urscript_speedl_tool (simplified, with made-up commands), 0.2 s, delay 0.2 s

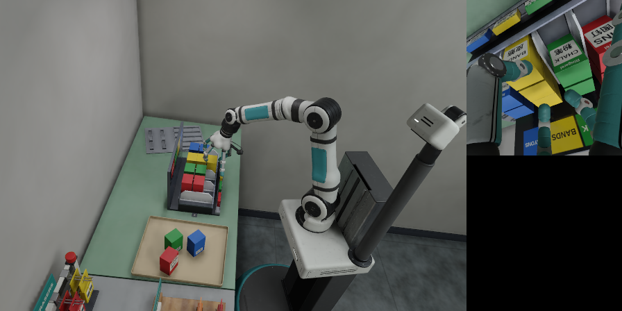R 40 1034 1173, -29 96 2, -95 -29 -10, 58, tips 0 -37 147, 110 -35 132, 22 30 147, -22 30 146, -111 -36 131. Base. Camera 1228, 9 65 75, 99 -13 0

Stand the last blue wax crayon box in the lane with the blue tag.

speedl(in_tool([0.211, 0.103, 0.002, 0.15, 0.11, -1.39]), a=5)
rq_move(161)
set_thumb([0.000, 0.000, 0.000])
set_index([0.000, 0.000, 0.000])
set_middle([0.000, 0.000, 0.000])
set_ring([0.000, 0.000, 0.000])
set_little([0.000, 0.000, 0.000])
set_base([0.000, 0.000, 0.00])
